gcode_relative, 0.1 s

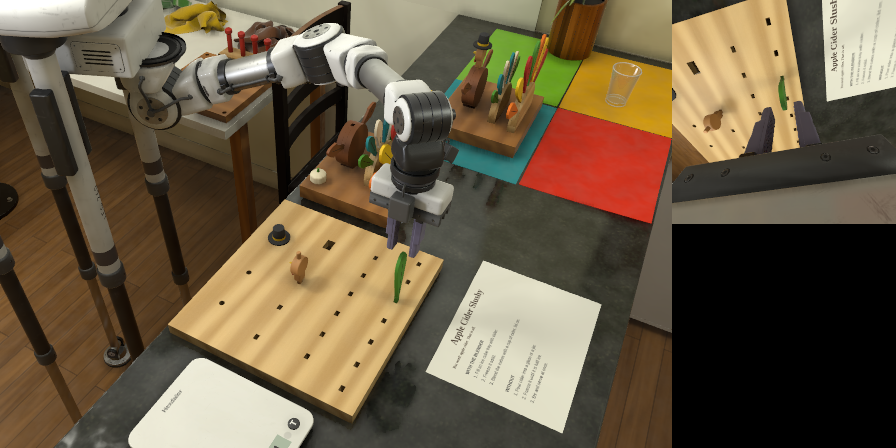R 736 -356 159, -2 -7 -100, 92 -39 1, 26. Base. Camera 691 -1056 844, -6 73 -68, 99 10 2

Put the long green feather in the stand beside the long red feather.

G91 G1 X-0.1 Y-0.3 Z-7.3
